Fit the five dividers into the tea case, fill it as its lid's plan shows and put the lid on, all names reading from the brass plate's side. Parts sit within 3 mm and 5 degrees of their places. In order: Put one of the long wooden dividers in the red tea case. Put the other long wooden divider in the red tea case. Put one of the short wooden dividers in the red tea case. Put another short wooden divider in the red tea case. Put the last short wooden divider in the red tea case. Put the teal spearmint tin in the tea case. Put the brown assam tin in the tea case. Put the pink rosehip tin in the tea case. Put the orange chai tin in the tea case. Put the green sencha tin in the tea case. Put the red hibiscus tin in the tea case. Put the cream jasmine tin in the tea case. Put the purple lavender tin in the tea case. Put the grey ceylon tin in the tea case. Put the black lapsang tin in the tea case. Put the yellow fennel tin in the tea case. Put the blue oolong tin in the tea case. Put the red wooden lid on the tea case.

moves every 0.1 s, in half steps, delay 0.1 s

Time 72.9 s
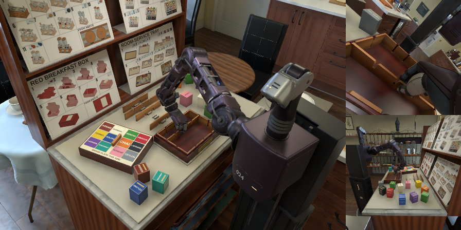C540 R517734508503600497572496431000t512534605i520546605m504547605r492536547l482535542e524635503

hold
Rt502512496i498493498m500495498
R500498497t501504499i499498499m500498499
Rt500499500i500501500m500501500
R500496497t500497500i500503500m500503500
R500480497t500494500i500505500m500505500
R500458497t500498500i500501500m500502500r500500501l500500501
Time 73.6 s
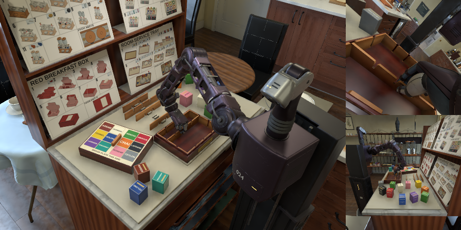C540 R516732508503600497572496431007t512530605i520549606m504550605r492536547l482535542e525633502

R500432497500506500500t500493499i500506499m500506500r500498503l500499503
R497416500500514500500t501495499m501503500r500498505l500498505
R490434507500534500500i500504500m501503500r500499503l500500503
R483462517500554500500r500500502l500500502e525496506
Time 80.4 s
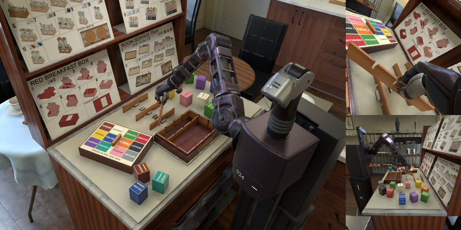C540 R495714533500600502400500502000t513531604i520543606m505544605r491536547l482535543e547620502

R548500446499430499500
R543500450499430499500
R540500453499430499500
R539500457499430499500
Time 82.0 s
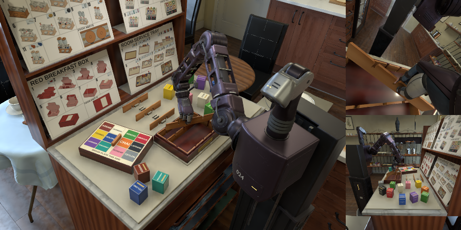C540 R525716502500600501547501412000t513531604i520543606m505544605r491536547l482535543e539616499

R522510471499436499500
R517512475500446500500
R513516482500462500500
R507514490501478499500
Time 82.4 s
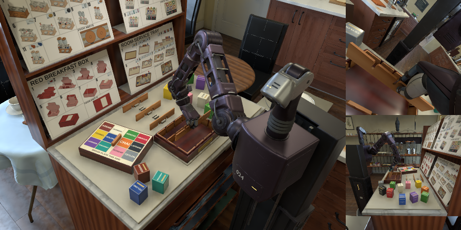C540 R528718498500600501573501431000t513531604i520543606m505544605r491536547l482535543e534615497

R503506494
R500500497500498500500
hold
hold
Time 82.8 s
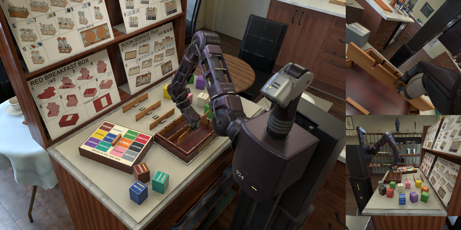C540 R529719497500600501576500435000t513531604i520543606m505544605r491536547l482535543e533616497

R500502497494504497500
R497506497483510491500
R494508497482512490500
R496510499489506494500
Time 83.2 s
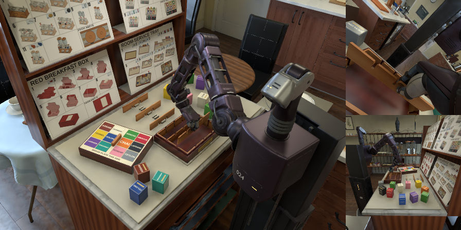C540 R528720497504600492572491431000t513531604i520543606m505544605r491536547l482535543e532620499

R500510497496502499500
R503510497
R501508499
R500510497503500500500
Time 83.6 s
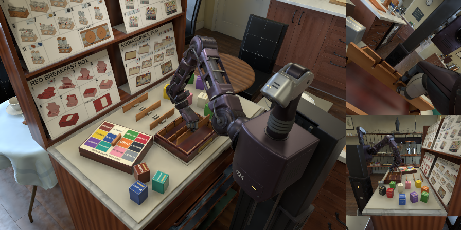C540 R529723497505599490571489431000t513531604i520543606m505544605r491536547l482535543e531622500

R499510496504500499500
R499510496504500496500
R499510496504500496500
R499512496
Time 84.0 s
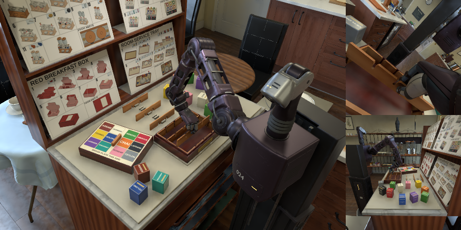C540 R528725497507599492571490430000t513531604i520543606m505544605r491536547l482535543e529624500

R500510497
R500510497
R500510497
R499512499
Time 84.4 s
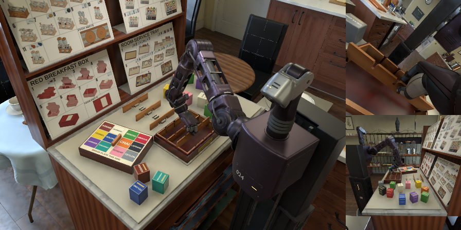C540 R528728497507599493571490430000t513531604i520543606m505544605r491536547l482535543e528626501

R499512499
R499510496
R500510497
R500510497t503514495m499493496
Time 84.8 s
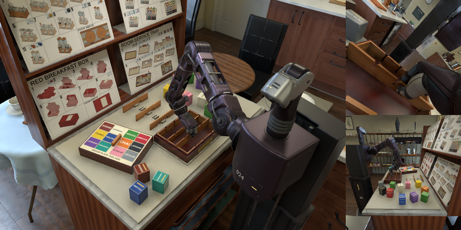C540 R528730497507599493571490430000t513531604i520543606m505544605r491536547l482535543e527628501

R500510497
R500510497
R500510497
R500510497
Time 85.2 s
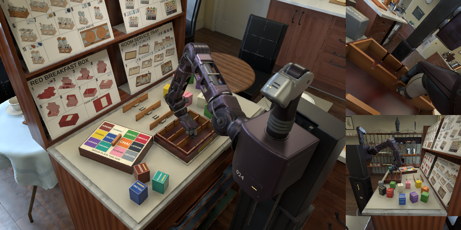C540 R528733497507599493571490430000t513531604i520543606m505544605r491536547l482535543e526630502

R500510497
hold
hold
R500500497
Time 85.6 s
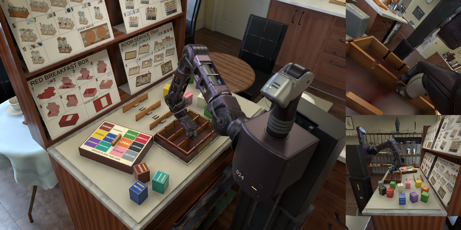C540 R528734497507599493571490430000t513531604i520543606m505544605r491536547l482535543e525631502

hold
hold
R497502497
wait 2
Ri498492497m500494497
Rt501507498i499496499m500497499
R499500499t500499500i499500500m499500500
Rt500497500i499502500m500502500
R499496499t500496500i500505500m500504499
R497482497t500493500i500510499m500508499r500500501l500499502
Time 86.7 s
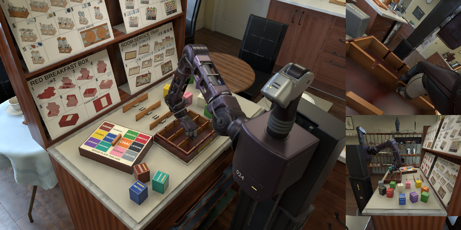C540 R528734497507599493571490430004t513529604i520545606m505546605r491536547l482535543e525631502

R500460497t500498500i500507499m500504500l500498502
R500436497t500497500i500507499m500506500r500499505l500499502e531454492
R500422497t500499500i500503500r500499503l501498503
R500430497m500502500
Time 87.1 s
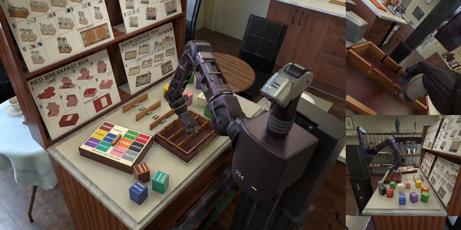C540 R528724497507599493571490430017t513525604i520554605m505553605r491535550l481534545e531622500

R500448497r500500502l501499503
R499474499
hold
Rr500500502l500500501
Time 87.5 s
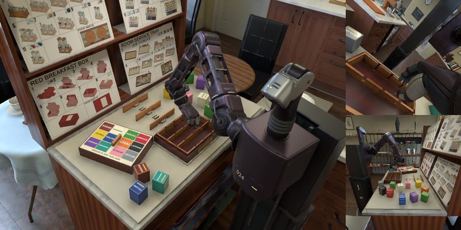C540 R528715497507600493571490430018t513524604i520555605m505554605r491535553l482532548e534617498

hold
Rl500500501 B500500499
B499499492
Rr500499501 B496498480
